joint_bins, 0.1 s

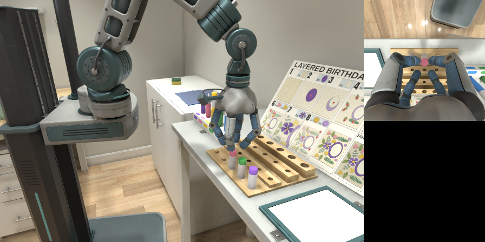R joints 67 -53 19 117 0 44 -73, 457 -235 95, 0 0 -100, 52 85 0, 33, tips 0 -26 157, 27 0 158, 0 26 157, -26 0 157. Torso joints 592. Base. Camera 255 -813 406, 9 92 -38, 99 -11 -3

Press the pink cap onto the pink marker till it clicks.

128 128 128 128 128 128 128 53 128 128 128 128 128 128 128 128 128 128 128 128 128 128 128 128
